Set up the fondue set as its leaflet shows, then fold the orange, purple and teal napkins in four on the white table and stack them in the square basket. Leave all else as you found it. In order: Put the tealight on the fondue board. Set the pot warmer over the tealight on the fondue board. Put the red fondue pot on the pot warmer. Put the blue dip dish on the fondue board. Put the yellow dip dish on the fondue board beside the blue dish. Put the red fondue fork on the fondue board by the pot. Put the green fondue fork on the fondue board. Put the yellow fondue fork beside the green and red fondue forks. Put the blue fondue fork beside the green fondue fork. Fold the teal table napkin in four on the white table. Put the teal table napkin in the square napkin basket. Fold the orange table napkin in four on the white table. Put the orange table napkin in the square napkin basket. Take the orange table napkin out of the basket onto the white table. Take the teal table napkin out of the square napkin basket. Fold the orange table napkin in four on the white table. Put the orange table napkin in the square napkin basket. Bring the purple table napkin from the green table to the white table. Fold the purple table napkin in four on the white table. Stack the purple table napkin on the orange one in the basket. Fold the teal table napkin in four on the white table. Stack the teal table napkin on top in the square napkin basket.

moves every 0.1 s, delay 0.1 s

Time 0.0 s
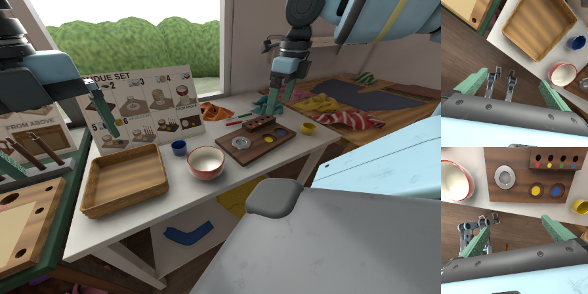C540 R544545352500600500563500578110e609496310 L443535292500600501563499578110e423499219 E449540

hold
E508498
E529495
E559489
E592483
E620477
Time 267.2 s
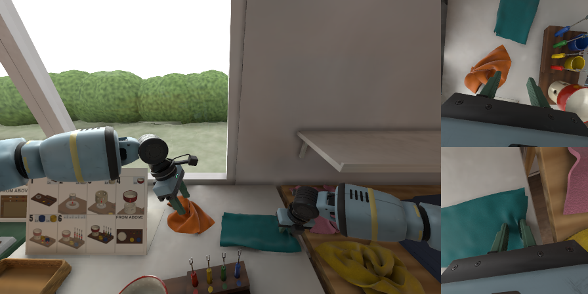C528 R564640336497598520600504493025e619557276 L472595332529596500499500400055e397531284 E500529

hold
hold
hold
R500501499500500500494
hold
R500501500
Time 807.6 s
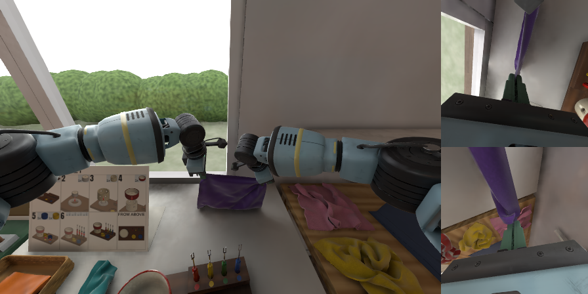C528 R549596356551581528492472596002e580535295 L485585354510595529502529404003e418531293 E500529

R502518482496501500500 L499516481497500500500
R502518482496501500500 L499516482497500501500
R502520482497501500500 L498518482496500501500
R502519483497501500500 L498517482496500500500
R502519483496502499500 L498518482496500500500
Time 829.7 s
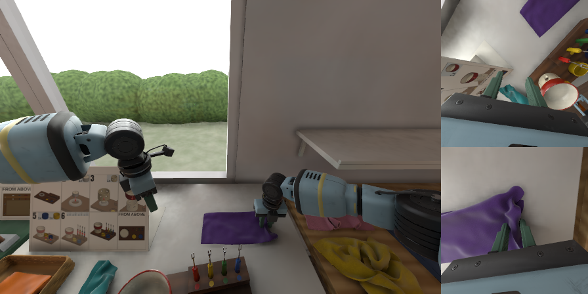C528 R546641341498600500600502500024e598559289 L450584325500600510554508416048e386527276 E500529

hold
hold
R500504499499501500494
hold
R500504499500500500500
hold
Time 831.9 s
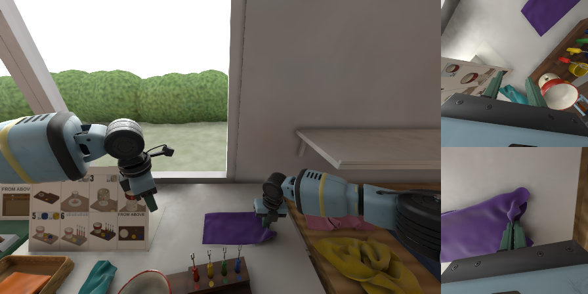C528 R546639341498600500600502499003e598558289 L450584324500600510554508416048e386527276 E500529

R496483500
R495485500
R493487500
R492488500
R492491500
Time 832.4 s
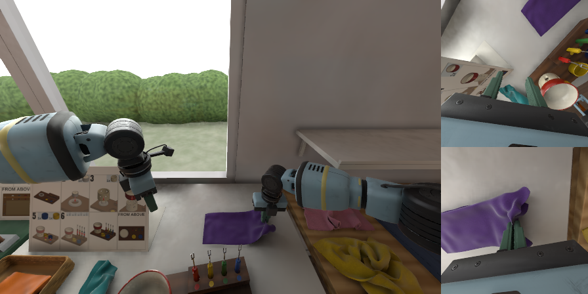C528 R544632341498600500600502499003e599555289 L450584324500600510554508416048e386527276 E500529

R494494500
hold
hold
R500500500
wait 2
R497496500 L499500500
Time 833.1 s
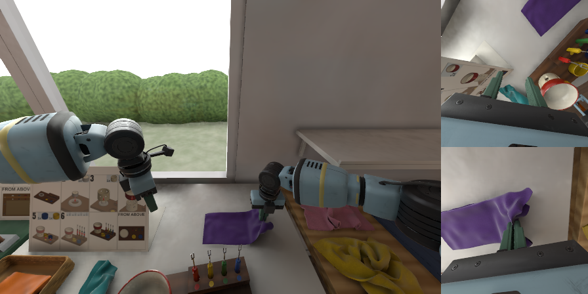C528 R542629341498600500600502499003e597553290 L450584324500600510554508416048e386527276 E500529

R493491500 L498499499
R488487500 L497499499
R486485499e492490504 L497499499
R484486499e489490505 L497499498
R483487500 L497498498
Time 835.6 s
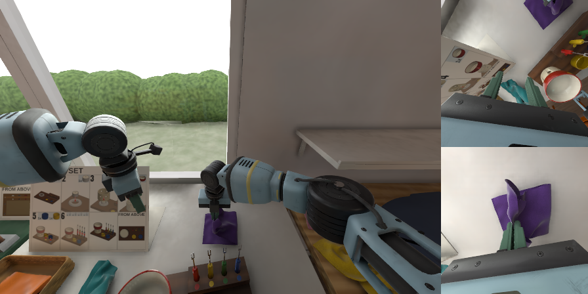C528 R494629340498600500600502499003e557556296 L443581321500600510554508416048e381527271 E500529

R485515500 L495498497
R487516500 L495497497
R490513500 L495497498
R493509500 L495497498
hold
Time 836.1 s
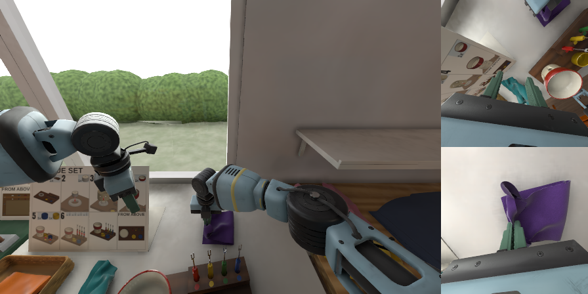C528 R487636340498600500600502499003e547561294 L440579320500600510554508416048e379527268 E500529

R499501500
hold
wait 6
R502497500
R504493500
R508490499
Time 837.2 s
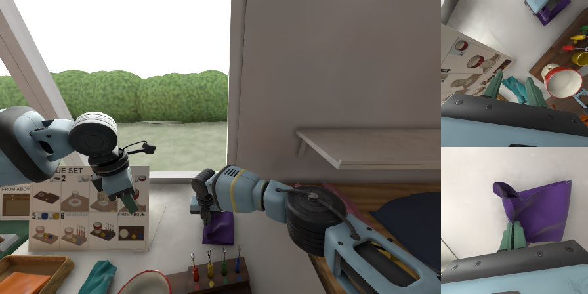C528 R487635340498600500600502499003e546561294 L440579319500600510554508416048e378527268 E500529

R511490499
R513492500
R513495500
R510499500
R506504500
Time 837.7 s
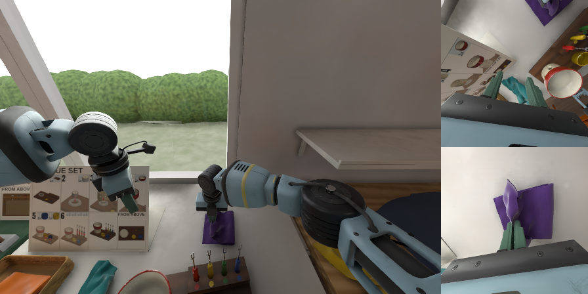C528 R492632340498600500600502499003e554558296 L440579319500600510554508416048e378527268 E500529

R500510500
R496512500
R494510500
R495506500
R497503500
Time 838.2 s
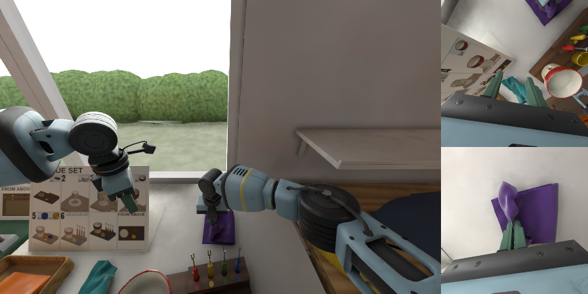C528 R492636340498600500600502499003e553561295 L440579319500600510554508416048e378527268 E500529

hold
hold
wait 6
R498500500500500500510
R495501500500500500519
R493501500
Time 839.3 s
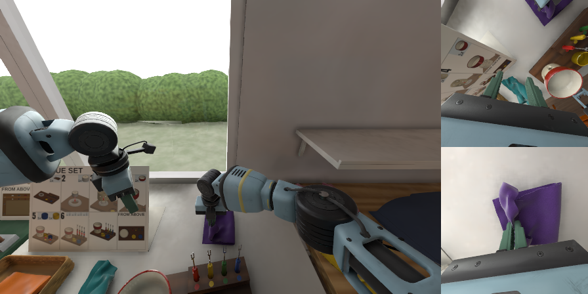C528 R491637340498600500600502499011e552561295 L440579319500600510554508416048e378527268 E500529

R492500500500500500518
R491500500
R489500499500500500514e486498498
R487500499
R486499500500500501512
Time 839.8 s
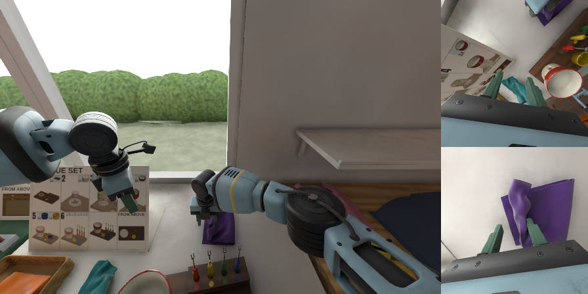C528 R486637340498600500600502499050e546562294 L440579319500600510554508416048e378527268 E500529

R485500500500500504500
R484500501500500507503
R486499501500500506500
R488499500
hold
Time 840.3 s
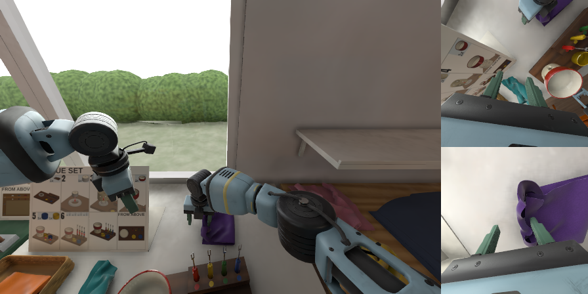C528 R478636340490600499600510499065e541563292 L440579319500600510554508416048e378527268 E500529

R497500500
hold
hold
hold
hold
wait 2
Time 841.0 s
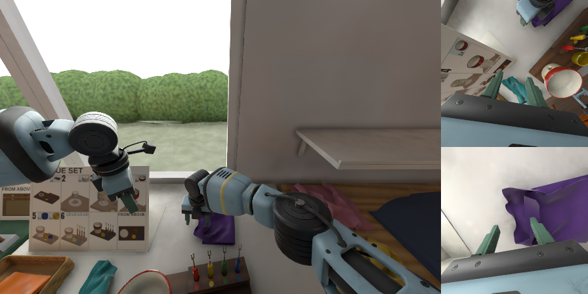C528 R477636340490600500600510499065e539563292 L440579319500600510554508416048e378527268 E500529

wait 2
R499495500
R498490500
R498485500
R500483500
R502482500
R504482500
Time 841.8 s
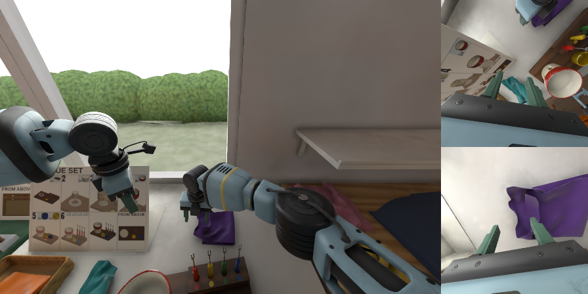C528 R476631340490600500600510499065e540560293 L440579319500600510554508416048e378527268 E500529

R507483500
R509485500e515487504
R512487500
R514490499
R513494500
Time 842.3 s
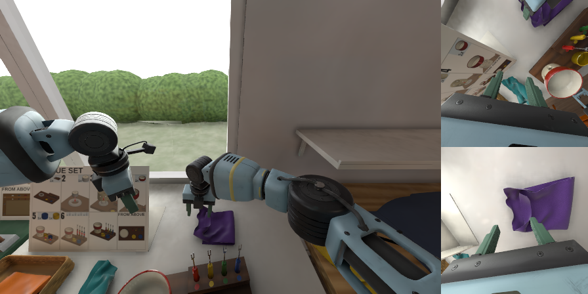C528 R480622340490600500600510499065e547554295 L440579319500600510554508416048e378527268 E500529

R509497500
R504499500
hold
R500500500
hold
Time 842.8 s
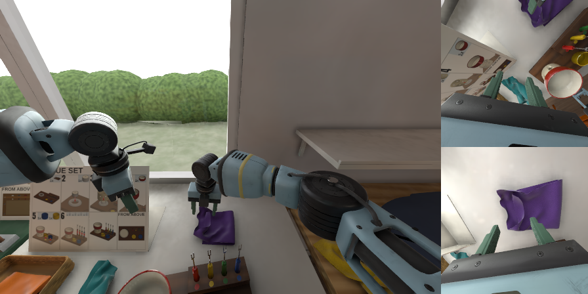C528 R484620340490600500600510499065e552553296 L440579319500600510554508416048e378527268 E500529

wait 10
R504502500500500499493
R509503501500500499481
R514505501500500498500
R517507502500500497482 L500500500
R516510501500500496500
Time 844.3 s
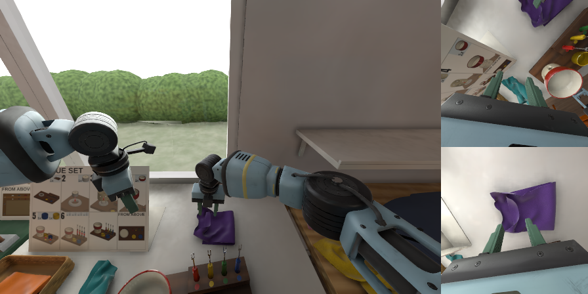C528 R489622341493600500600507499039e554554296 L440579319500600510554508416048e378527268 E500529

R515512501500500496488
R512514501
R510515500500500498492
R508516500
R506516500500500500496
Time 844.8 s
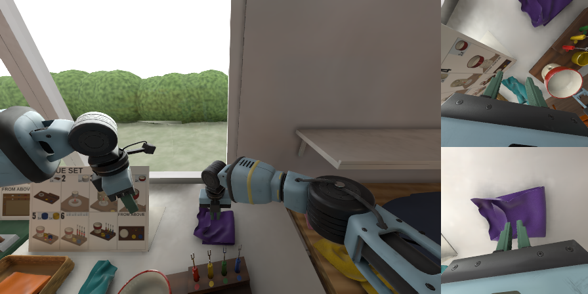C528 R495629341498600500600502499012e557556296 L440579319500600510554508416048e378527268 E500529

R504517500e500506499
R501517500
R494513500
R489511500
R484504501
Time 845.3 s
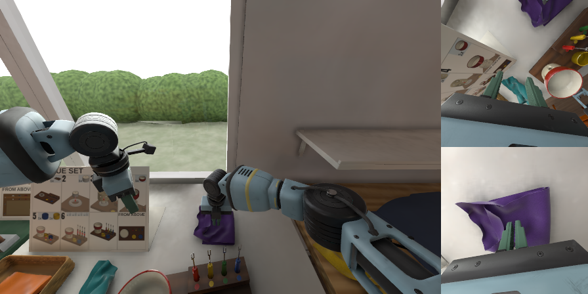C528 R496637341498600500600502499005e556561296 L440579320500600510554508416048e378527268 E500529

R484501500
R486500499
R491500500
hold
R499500500
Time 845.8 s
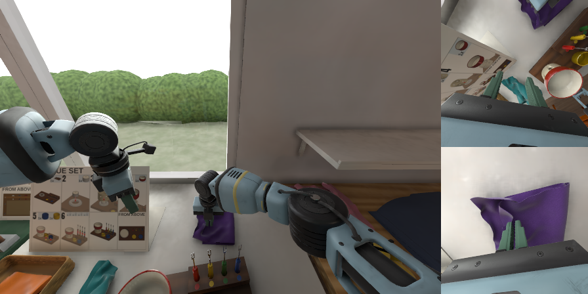C528 R489638341498600500600502499005e548563294 L440579320500600510554508416048e378527268 E500529

hold
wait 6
R495500501
R490500502
R485500502
R483499502
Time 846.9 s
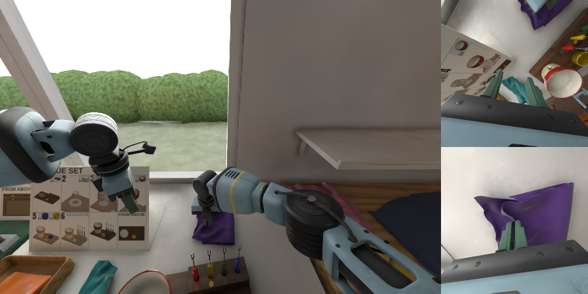C528 R487638341498600500600502499005e545563293 L440579320500600510554508416048e378527268 E500529

R481499502500500502500
R481498502500500503500
R486493502501500503500
R491487501
R498483501
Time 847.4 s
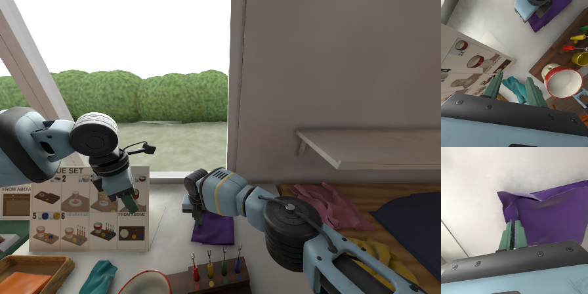C528 R478637342494600500600506499005e534564290 L440579320500600510554508416048e378527268 E500529

R501482498
R505482499
R507483498e516486508
R509485497
R511485497
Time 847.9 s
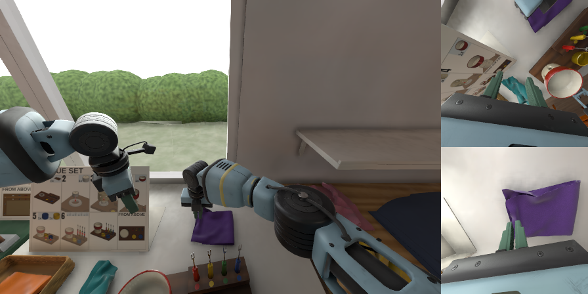C528 R478627342494600501600506499005e540558293 L440579320500600510554508416048e378527268 E500529

R512487497499500500500
R514489498
R516491498
R516492498
R513495499
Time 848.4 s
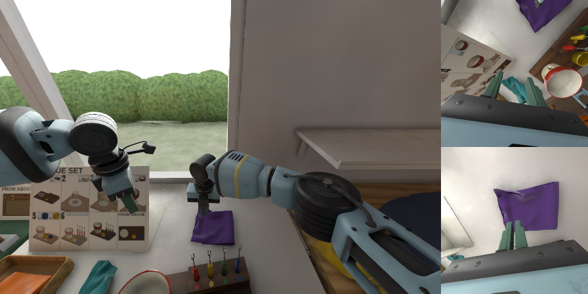C528 R486621341494600500600506499005e551553296 L440579319500600510554508416048e378527268 E500529

R508497499
R504499499
hold
hold
hold
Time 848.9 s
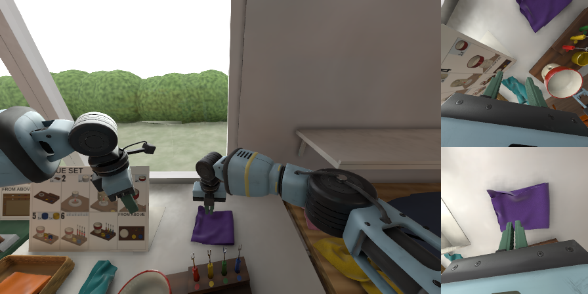C528 R490619340494600500600506499005e556552297 L440579319500600510554508416048e378527268 E500529

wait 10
R505494501500498500503 L500500501500505501500
R511487501501497499505 L500500503500510501500
R517481501501496499500 L500500504500514501500
R520479500501495499503e520483501 L501500504500517501500
R522477500501495499500 L503500504500518502500
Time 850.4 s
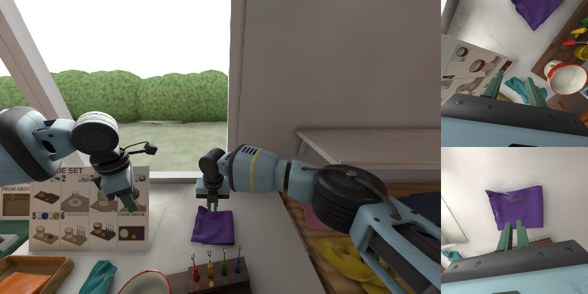C528 R494614340495600501600505503010e560549297 L440579320500600510543509410048e379527268 E500529

R523478499500494499500 L504500505500518502500
R524480498500494499500 L505501505500518502500
R524480497501495499505 L506500505500519502500
R524481496501495498500 L507500504500519502500e506498505
R524482496501494498503 L508500504500518501500e506498505
